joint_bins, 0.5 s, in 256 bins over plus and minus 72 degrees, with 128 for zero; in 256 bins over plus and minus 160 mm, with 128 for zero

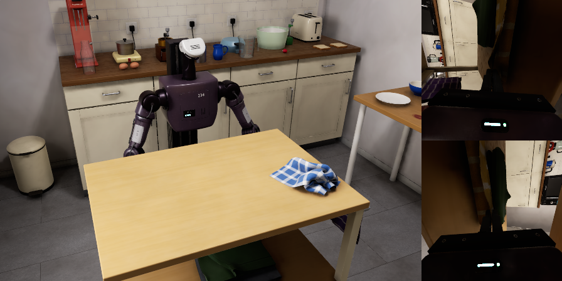R joints 7 25 -50 94 34 -25 -63, 574 -101 475, 93 9 -34, 34 0 94, 3. L joints 7 28 -51 95 34 -25 -60, 574 115 476, 94 -9 -34, -34 0 -94, 2. Torso joints 390. Base. Camera 1828 -597 1597, -82 33 -47, 38 93 0

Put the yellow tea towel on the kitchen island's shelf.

119 127 122 122 141 147 127 1 119 126 122 122 142 146 126 4 128 128 128 128
